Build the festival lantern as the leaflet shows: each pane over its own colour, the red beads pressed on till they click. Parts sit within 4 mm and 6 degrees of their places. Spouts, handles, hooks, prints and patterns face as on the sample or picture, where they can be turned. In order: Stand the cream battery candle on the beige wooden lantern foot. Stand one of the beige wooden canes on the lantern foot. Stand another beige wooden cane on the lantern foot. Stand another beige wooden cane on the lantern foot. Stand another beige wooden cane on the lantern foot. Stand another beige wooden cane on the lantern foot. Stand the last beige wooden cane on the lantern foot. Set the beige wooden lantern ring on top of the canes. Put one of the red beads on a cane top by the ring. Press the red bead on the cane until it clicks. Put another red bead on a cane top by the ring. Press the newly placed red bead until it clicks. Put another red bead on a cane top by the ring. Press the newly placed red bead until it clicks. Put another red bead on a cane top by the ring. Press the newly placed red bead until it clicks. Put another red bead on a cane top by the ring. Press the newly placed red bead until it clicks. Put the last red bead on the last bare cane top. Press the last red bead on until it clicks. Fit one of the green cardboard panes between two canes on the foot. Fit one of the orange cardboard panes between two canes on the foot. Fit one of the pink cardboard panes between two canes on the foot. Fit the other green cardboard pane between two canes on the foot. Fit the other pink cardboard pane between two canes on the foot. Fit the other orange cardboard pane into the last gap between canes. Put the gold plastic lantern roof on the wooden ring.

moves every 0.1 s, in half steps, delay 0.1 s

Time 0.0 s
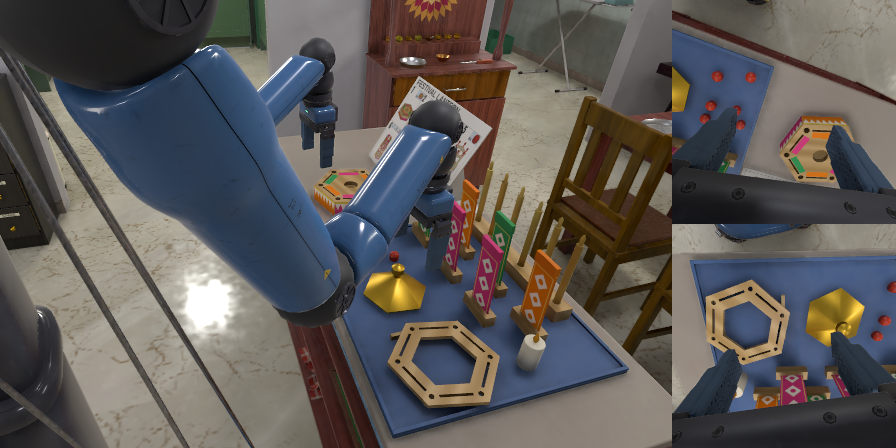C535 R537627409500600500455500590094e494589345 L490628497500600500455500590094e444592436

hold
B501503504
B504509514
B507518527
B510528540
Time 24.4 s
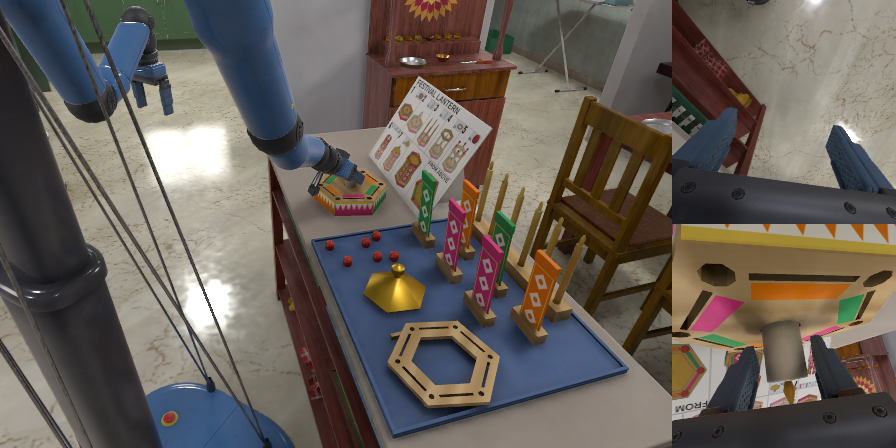C535 R515667547546563562420500559055e473587445 L372628564500600500412500548094e370592488

R493490492
R488480481
R485464465
R488450451498500501500
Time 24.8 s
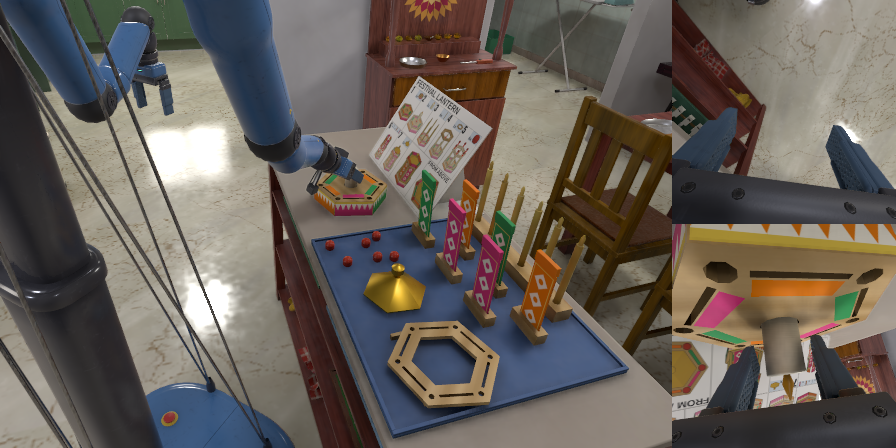C535 R514666546546563562420500559055e472589440 L372628564500600500412500548094e370592488

R515446449
R545446452498500501500
R567448453
R578450454499498503500
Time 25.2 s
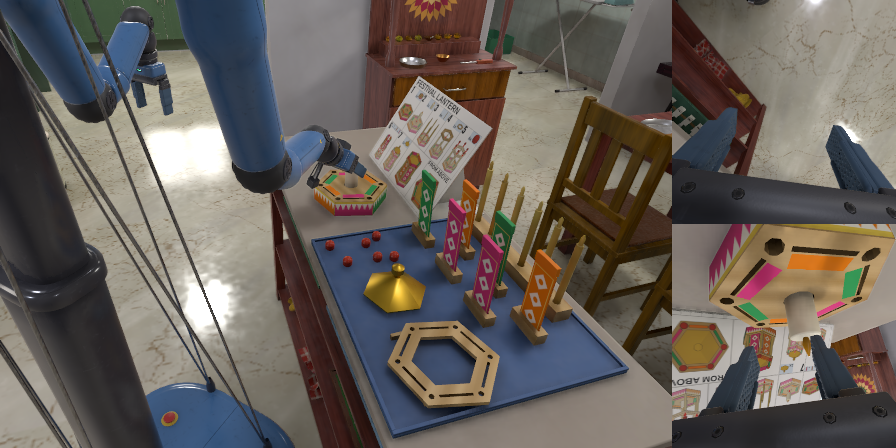C535 R516654534545565561419500559055e469596424 L372627564500600500412500548094e370592488

R582452455497498503500
R580454455496500501482
R580456455496500501500
R582458455496498501500
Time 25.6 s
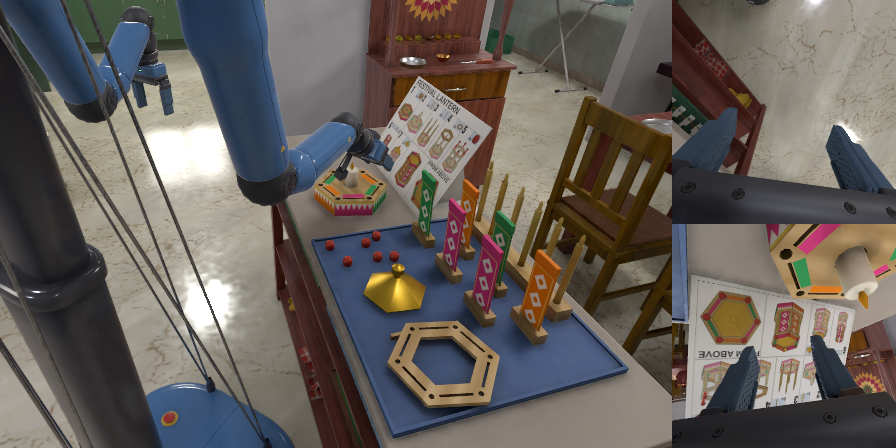C535 R534644524543567561419500558055e472597418 L373627564500600500412500548094e370592488

R584462454496498501500
R588466455496500501500
R589468457496500501500
R588470455495500504500
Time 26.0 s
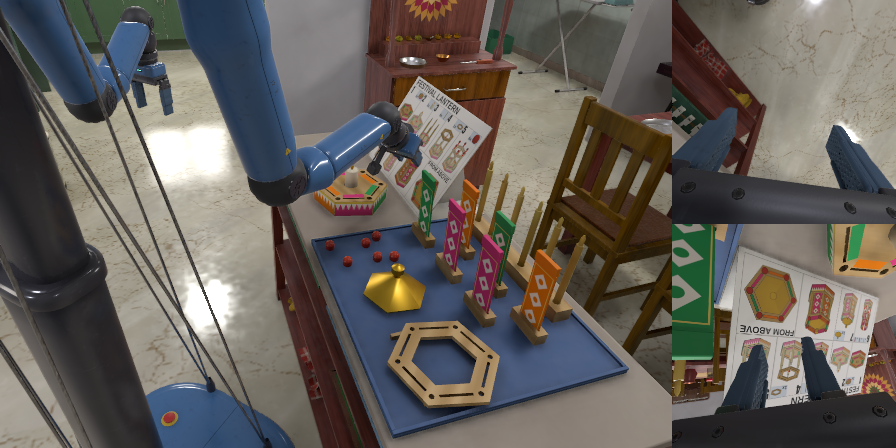C535 R552635514542569559418500557037e477596418 L372627564500600500412500548094e370592488

R588472455495500504500
R589476457495498504500
R592482460495498504500
R593488464493500504500
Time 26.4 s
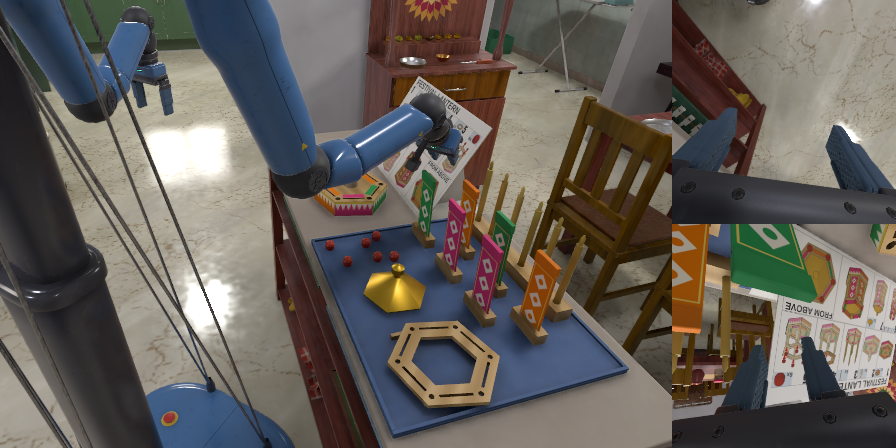C535 R572629505539572557417500556037e488593420 L372627564500600500412500548094e370592488

R588498472493500504500
R576504482494498502500
R551512494494498502500
R527514506
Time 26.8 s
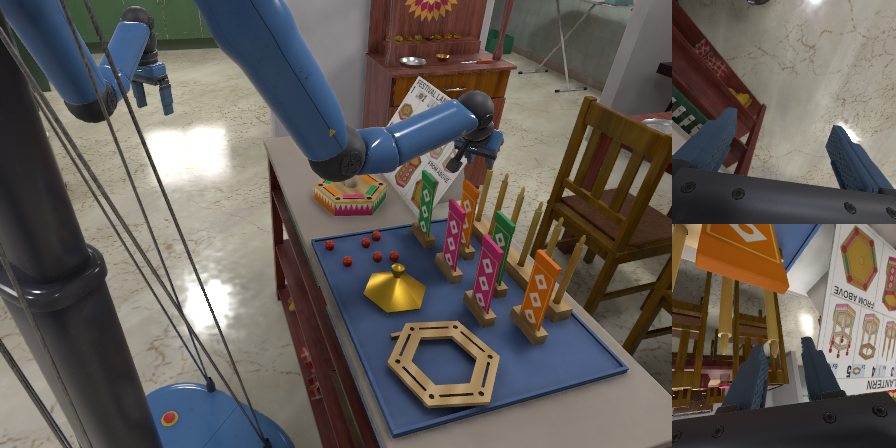C535 R591628498536576555417500555037e502587424 L373627564500600500412500548094e370592488

R510510505
R501502502
hold
hold
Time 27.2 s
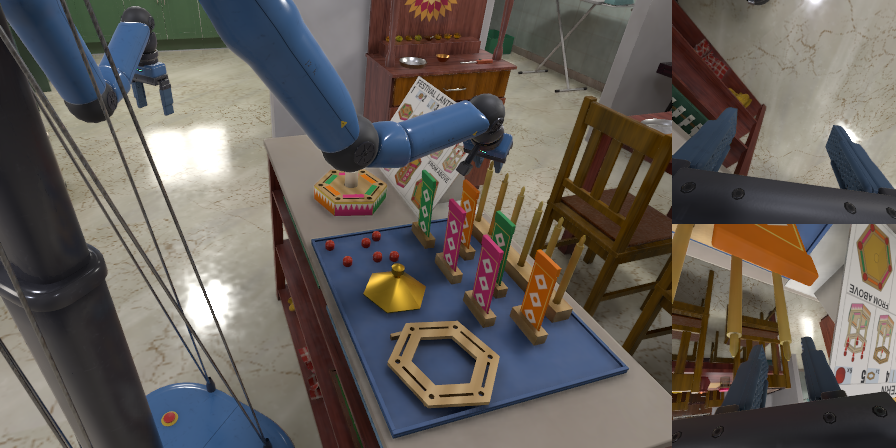C535 R595631499535577554417500555037e506584426 L372628564500600500412500548094e370592488

R503506503
R507516510
R510524518
R512530524
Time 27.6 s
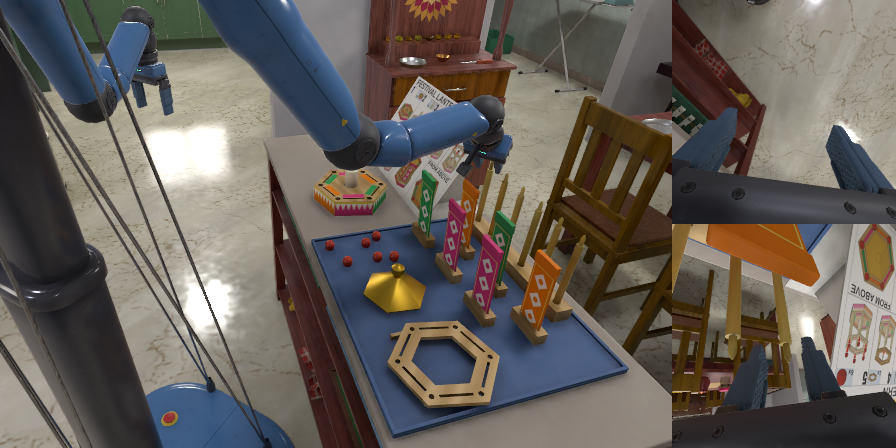C535 R596632500536577554417500555037e507583427 L372627564500600500412500548094e370592488

R514532525
R516532522
R512524517
R508516512
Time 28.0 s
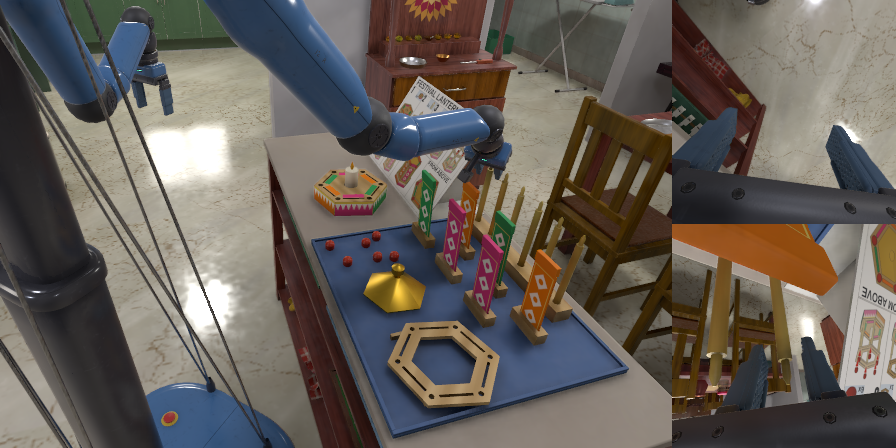C535 R599639506535577554417500555037e512578432 L372628564500600500412500548094e370592488

R504508505
hold
hold
R499498498500500500463
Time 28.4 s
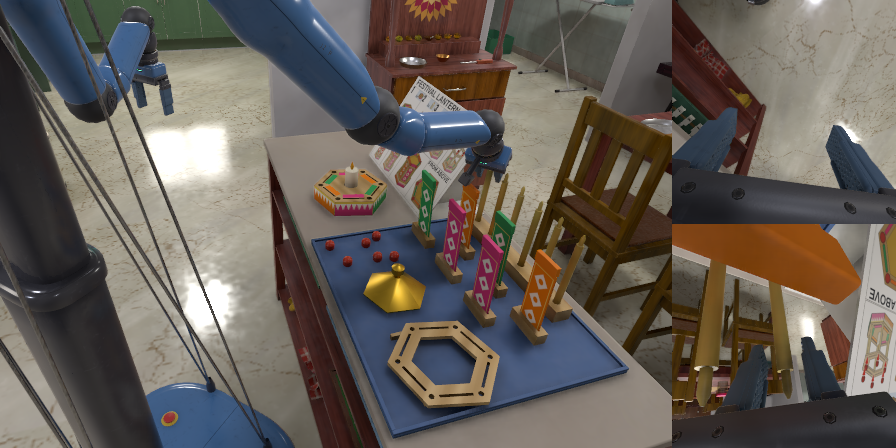C535 R600642507536577554417500555037e515575434 L372627564500600500412500548094e370592488

hold
hold
hold
R500500500
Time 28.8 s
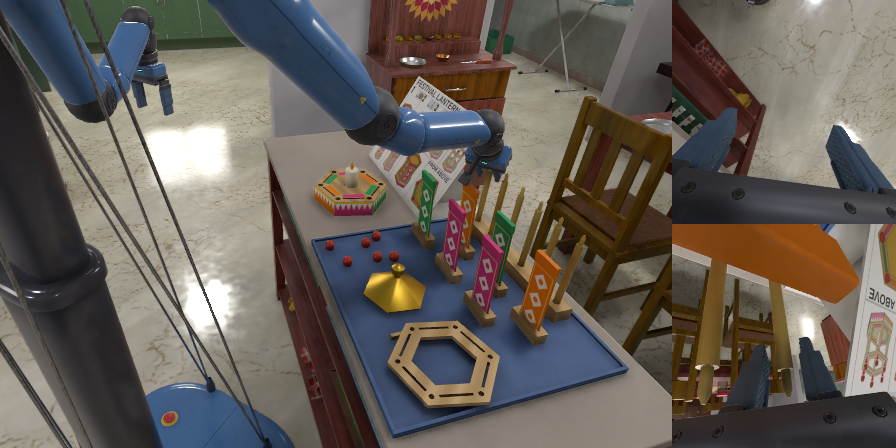C535 R600642507535577554417500555026e515575433 L372627564500600500412500548094e370592488

hold
hold
hold
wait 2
R500486500
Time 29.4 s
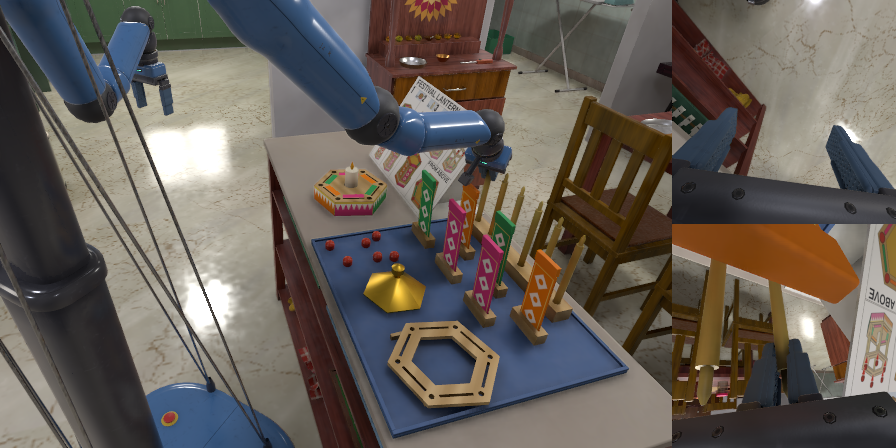C535 R600642507535577554417500555013e515575433 L372627564500600500412500548094e370592488

R500468500
R496444499
R486428502
R461434508498494501500
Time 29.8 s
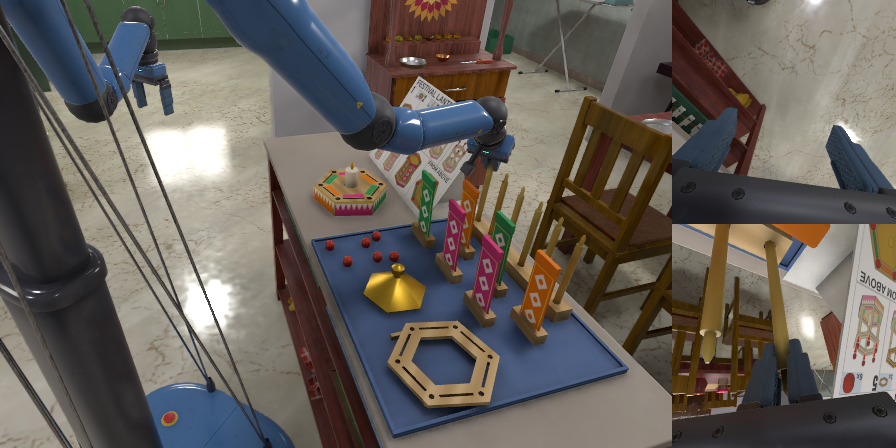C535 R599633507536577553417500555013e513577432 L373627564500600500412500548094e370592488

R433450515497490503500
R414464521495488504500
R404472527495486504500
R401478538497488503500
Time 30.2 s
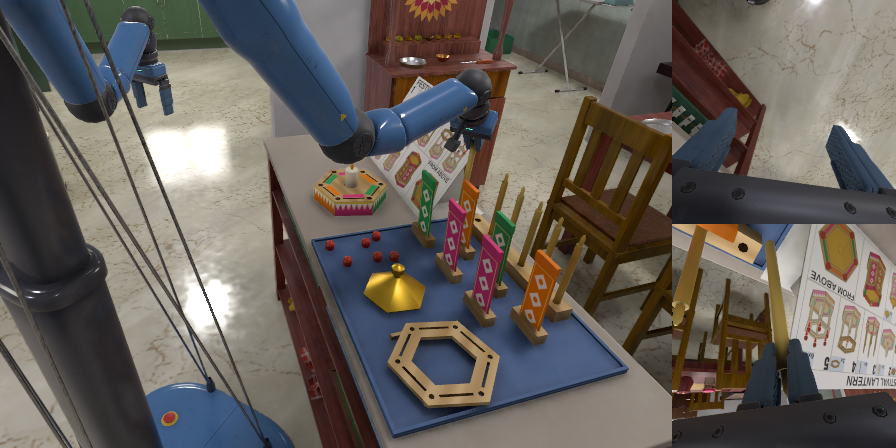C535 R584622511530579554413500549013e505583431 L372627564500600500412500548094e370592488

R405484550498490501500
R411492562500492500500
R417496569
R421498574502496499500
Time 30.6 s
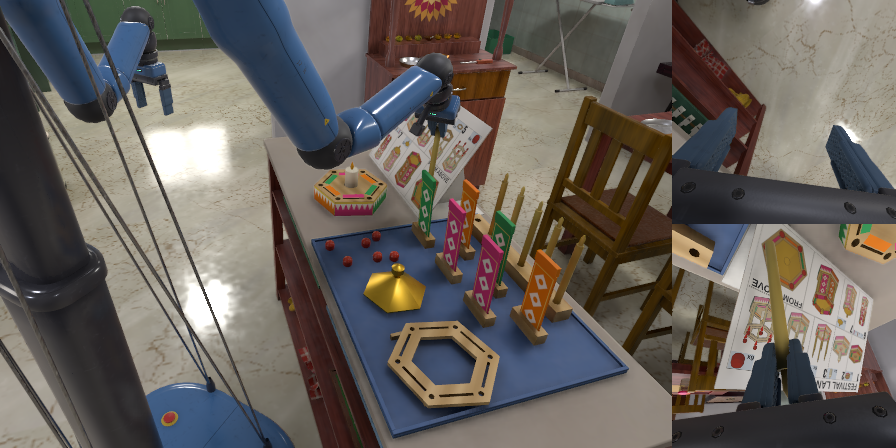C535 R564619522527580554410500543013e495587433 L372627564500600500412500548094e370592488

R423500575
R426502576502496499500
R426504578502494499500
R429506580504494499500
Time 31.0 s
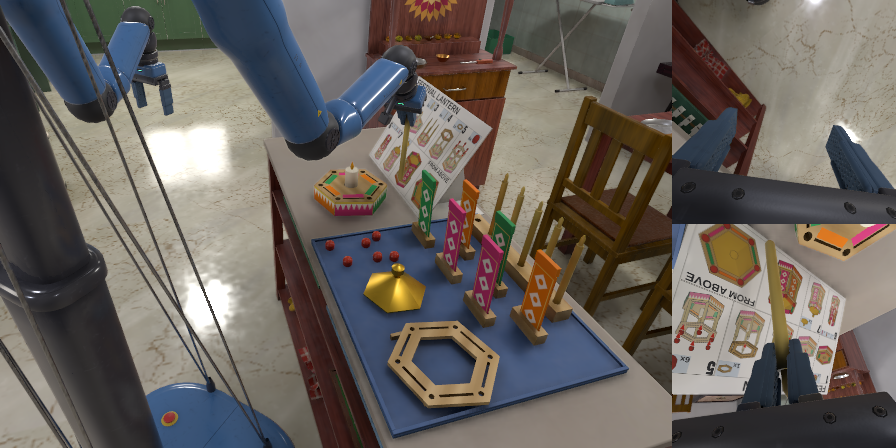C535 R547620539526579556409501541013e490586439 L372627564500600500412500548094e370592488

R432508581504494501500
R434514582502492499500
R435516580502490499500
R444524568504492499500
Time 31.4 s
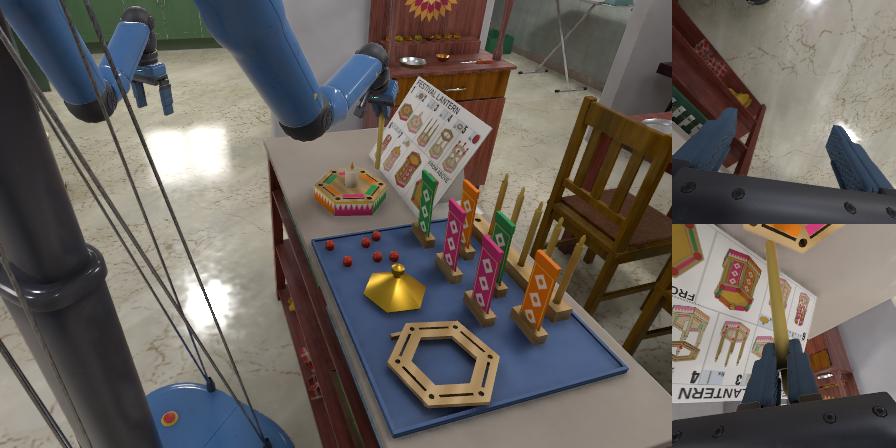C535 R532622558523578559407500536013e486581449 L372627564500600500412500548094e370592488

R458530553504494499500
R476532531502496499500
R491528511
R498518501
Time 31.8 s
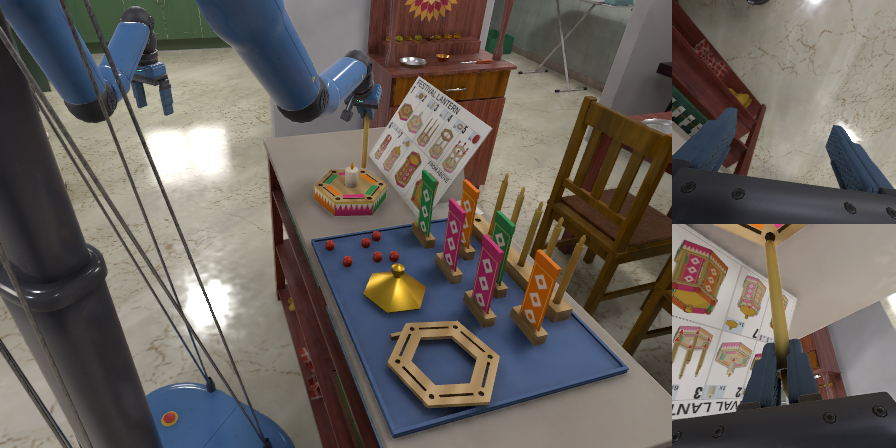C535 R524629568521577561405500532013e484576457 L372628564500600500412500548094e370592488

hold
hold
hold
R500502500
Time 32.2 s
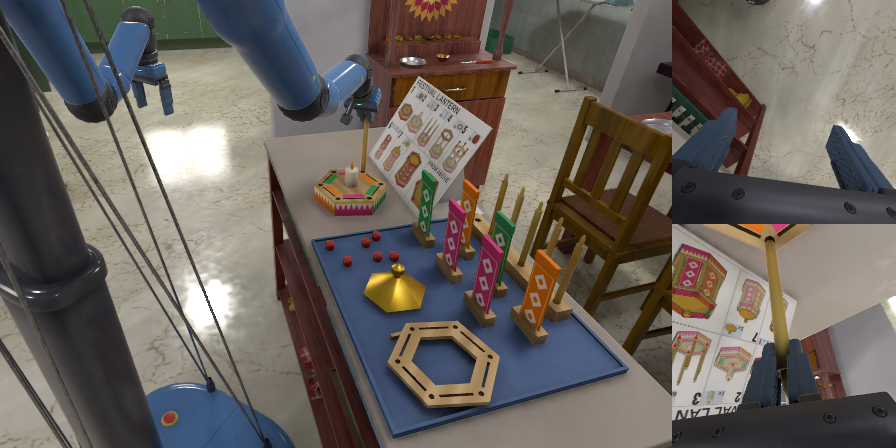C535 R524630568521576561405500532013e484575457 L372627564500600500412500548094e370592488

R500506500
R500508500
R500510500
R499516498
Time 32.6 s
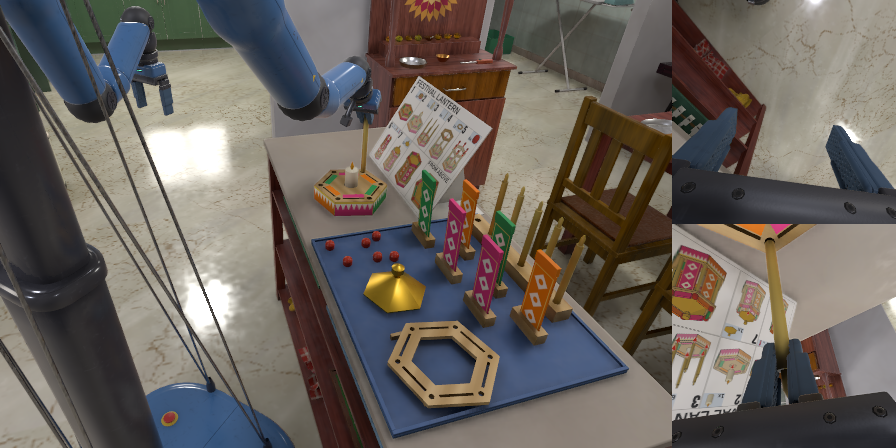C535 R524632568521576561405500532013e484575458 L372628564500600500412500548094e370592488

R500520500
R499530498
R499536498
R502540499
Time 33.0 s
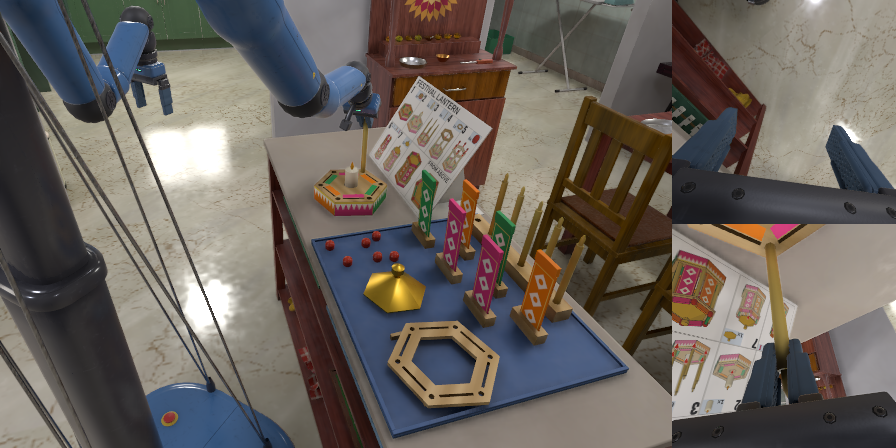C535 R524635568521576561405500532013e485574459 L372627564500600500412500548094e370592488

R503540501
R502536499
R499532498
R499524498
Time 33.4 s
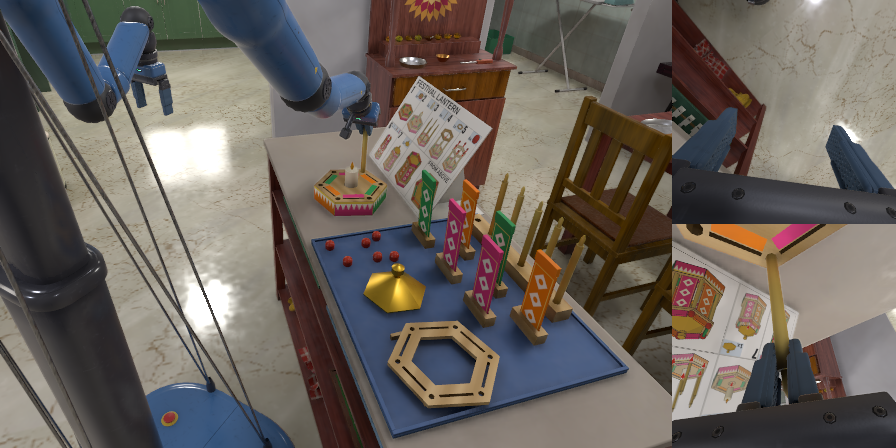C535 R524641568521576561405500532013e485572461 L372627564500600500412500548094e370592488

hold
hold
hold
R501514497
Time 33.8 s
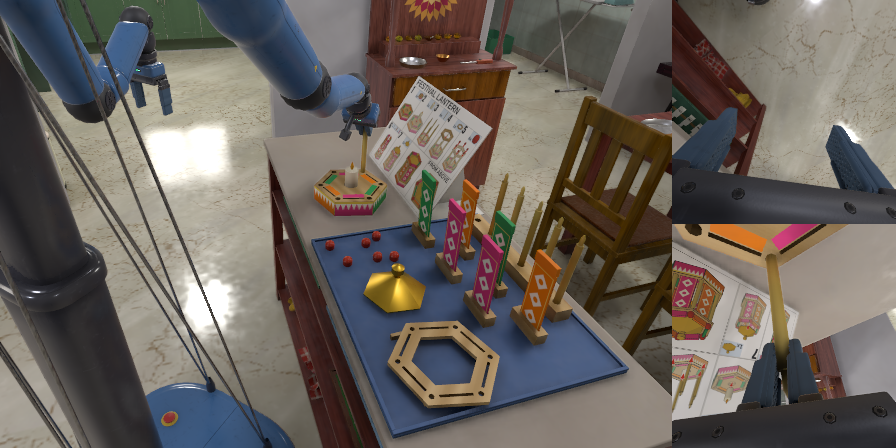C535 R524641568521576562405500532013e486571461 L372627563500600500412500548094e370592488

R501510496
R499506498
R499502498498500501517
R499500496
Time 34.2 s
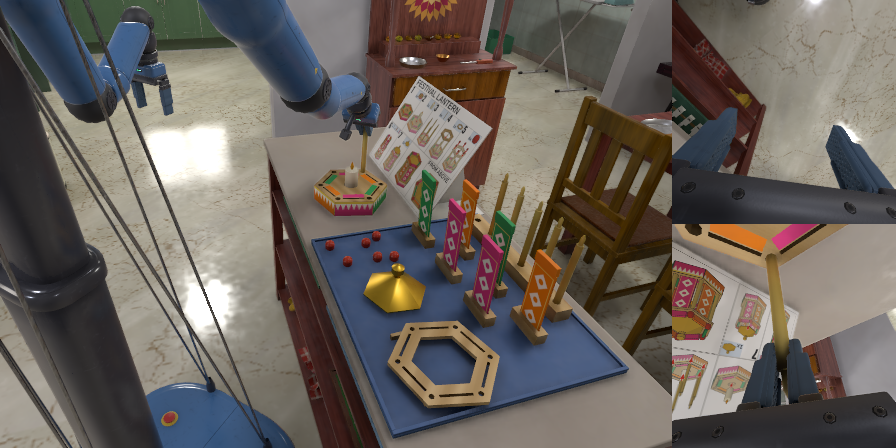C535 R524641568521576561405500532013e485572460 L372628564500600500412500548094e370592488

hold
hold
R499496498
R497488490
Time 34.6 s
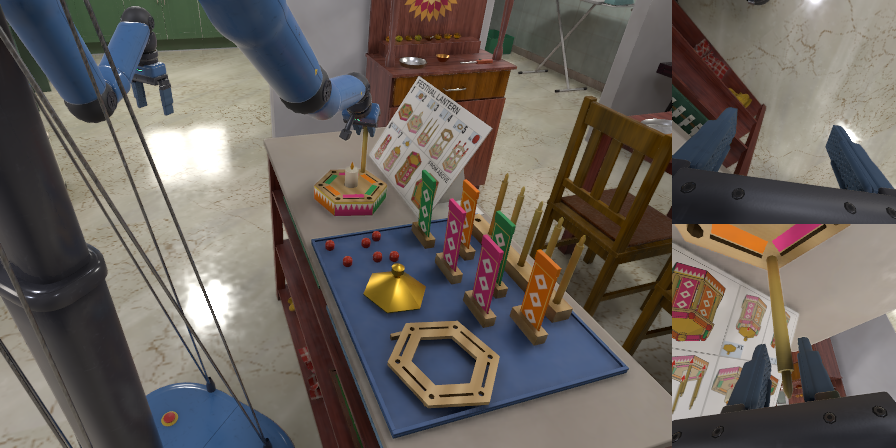C535 R524641568521576561405500532030e485573460 L372627564500600500412500548094e370592488

R496476480
R496458461
R499446444
R522456430498502501500
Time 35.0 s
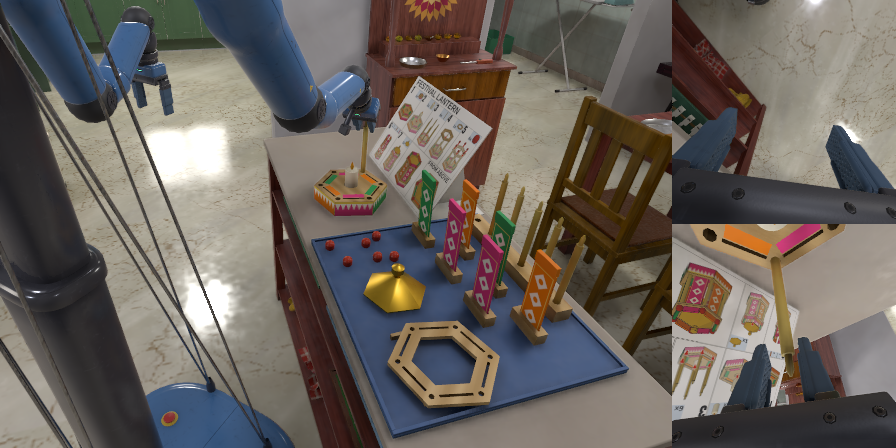C535 R523634561521577561405500532030e483579453 L372628564500600500412500548094e370592488

R551472423498504501500
R567484420500506500500
R575490419500506500500
R577492420498506501500
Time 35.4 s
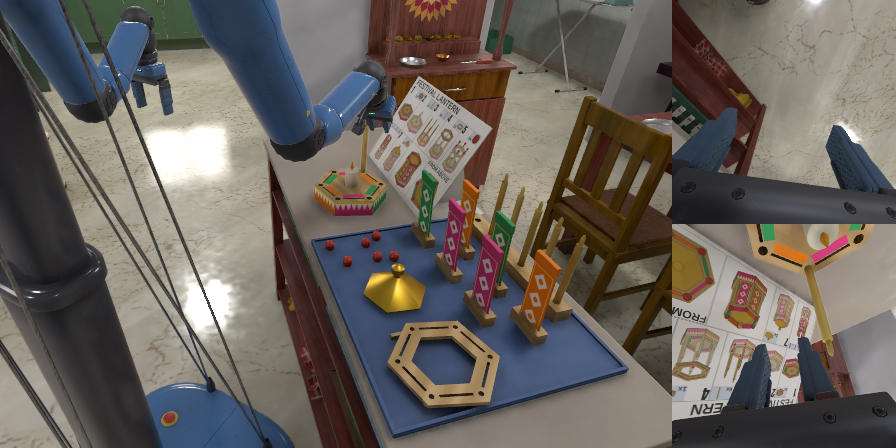C535 R534628544523577560406500535030e483587440 L372627564500600500412500548094e370592488

R575492421498506501507
R573492420498506501500
R575492419498506501500
R578492422498506501500
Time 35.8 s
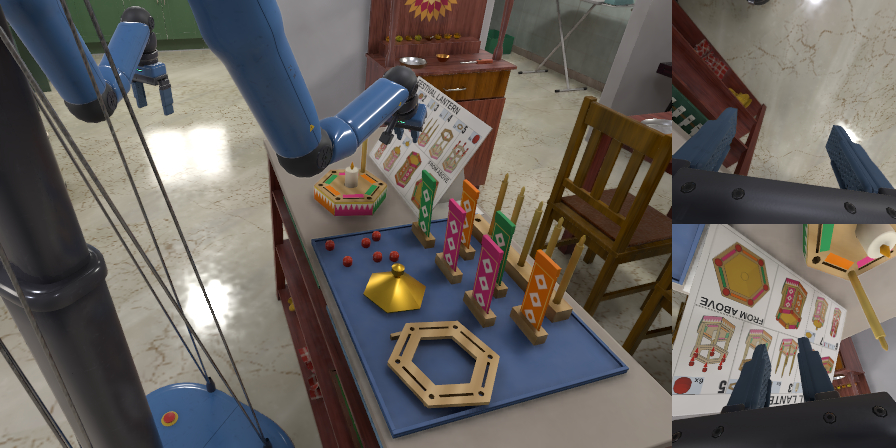C535 R551626527525578558408500539031e487590431 L372627564500600500412500548094e370592488

R578494422496506501500
R578492422496506501500
R578492422498506501500
R576494423498506501500
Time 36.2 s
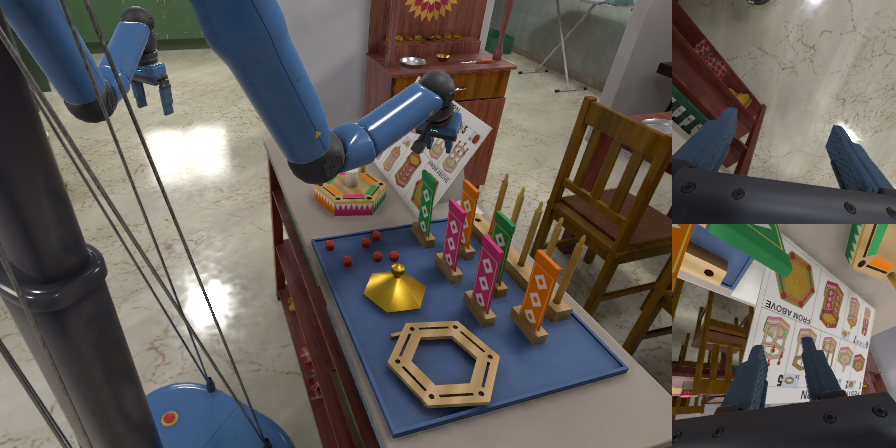C535 R568625509526579555410500543037e492590426 L372627564500600500412500548094e370592488

R578494422496508501500
R579496424496508501500
R582500427496508501500
R578512437496512501500
